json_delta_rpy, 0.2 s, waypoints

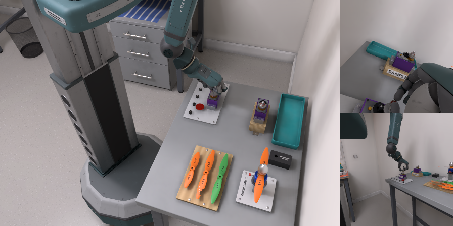R 409 207 77, 1 28 -96, 99 14 5, 0, tips 17 36 106, 18 58 108, 6 43 74. Base. Camera 869 -433 844, -49 45 -75, 72 69 -6

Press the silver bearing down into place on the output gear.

{"arm": {"position": {"x": -0.4, "y": 0.2, "z": -8.3}, "rotation": {"roll": 0.2, "pitch": 0.1, "yaw": 0.2}, "thumb": {"thumb_x": -0.2, "thumb_y": -0.5, "thumb_z": 0.4}, "index": {"index_x": -0.2, "index_y": -0.1, "index_z": 0.3}, "middle": {"middle_x": -0.1, "middle_y": 0.0, "middle_z": 0.1}}}
